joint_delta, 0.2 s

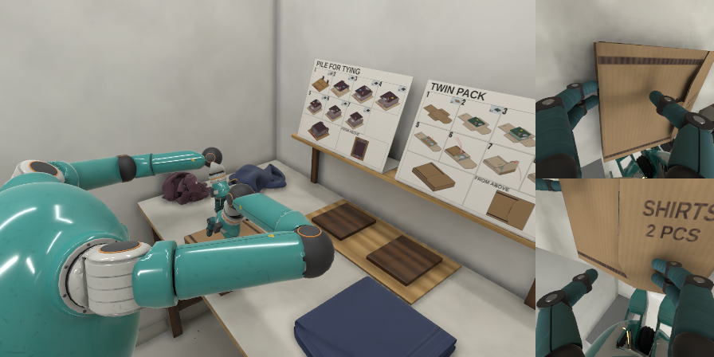R joints 93 59 -75 117 -85 56 -10, 410 -21 94, -4 47 -88, -8 -88 -46, 75, tips 0 -47 145, 12 44 147, -12 46 147. L joints 77 45 -49 78 -88 82 -59, 552 93 53, -8 -43 -90, -19 -88 44, 70, tips 0 43 144, 12 -44 145, -12 -44 145. Torso joints 440. Base. Camera -79 -715 757, 63 62 -47, 70 -72 -1

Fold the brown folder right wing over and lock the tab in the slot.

R497499492498495491498501t500500500i500503500m500500499 L500500500500501499500499t500500500i500501501m500502500 B500500500
